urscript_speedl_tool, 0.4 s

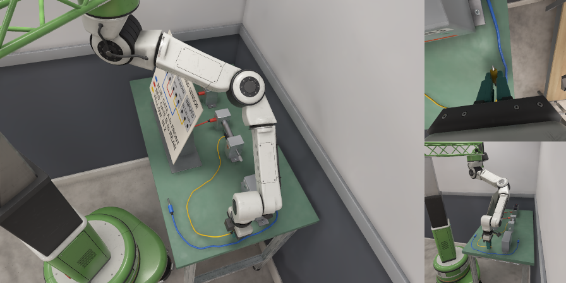R 158 1005 336, 0 100 0, 33 0 -94, 12. Base. Camera 1051, 6 81 58, 100 -8 0

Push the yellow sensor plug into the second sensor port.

speedl(in_tool([0.001, -0.001, -0.050, 0.00, 0.00, 0.00]), a=5)
rq_move(254)
set_base([0.000, 0.000, 0.000])
